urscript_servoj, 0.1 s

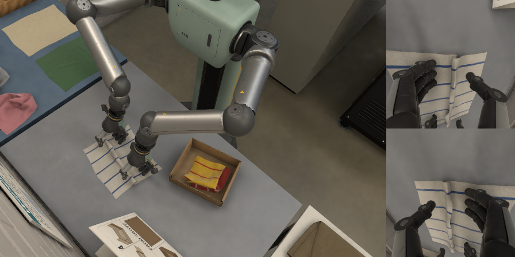R joints 103 14 -121 99 -63 -11 6, 578 -75 29, 33 -7 -94, -92 21 -34, 59, tips 0 -40 145, 23 36 146, 0 36 146, -23 37 146. L joints 99 24 -116 95 -57 -11 -33, 617 97 30, 34 -7 -94, 92 -21 34, 59, tips 0 40 145, 23 -36 146, 0 -36 147, -23 -36 146. Torso joints 681. Base. Camera 903 499 1202, -44 -26 -86, -62 78 8
servoj([1.7944, 0.2465, -2.1040, 1.7221, -1.0980, -0.1980, 0.1096]) # right
rq_move(136) # right
set_thumb([0.000, -0.040, 0.145]) # right
set_index([0.023, 0.036, 0.146]) # right
set_middle([0.000, 0.036, 0.146]) # right
set_ring([-0.023, 0.037, 0.146]) # right
servoj([1.7217, 0.4225, -2.0213, 1.6615, -0.9897, -0.1999, -0.5733]) # left
rq_move(137) # left
set_thumb([0.000, 0.040, 0.145]) # left
set_index([0.023, -0.036, 0.146]) # left
set_middle([0.000, -0.036, 0.147]) # left
set_ring([-0.023, -0.036, 0.146]) # left
set_torso([0.681])
set_base([0.000, 0.000, 0.0000])

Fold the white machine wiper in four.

servoj([1.7877, 0.2489, -2.1054, 1.7504, -1.1015, -0.2167, 0.1328]) # right
rq_move(128) # right
set_thumb([0.000, -0.040, 0.146]) # right
set_index([0.023, 0.041, 0.147]) # right
set_middle([0.000, 0.040, 0.146]) # right
set_ring([-0.023, 0.039, 0.147]) # right
servoj([1.7165, 0.4334, -2.0237, 1.6944, -0.9910, -0.2206, -0.5571]) # left
rq_move(128) # left
set_thumb([0.000, 0.041, 0.145]) # left
set_index([0.023, -0.039, 0.147]) # left
set_middle([0.000, -0.040, 0.147]) # left
set_ring([-0.023, -0.041, 0.147]) # left
set_base([0.000, 0.000, -0.0002])
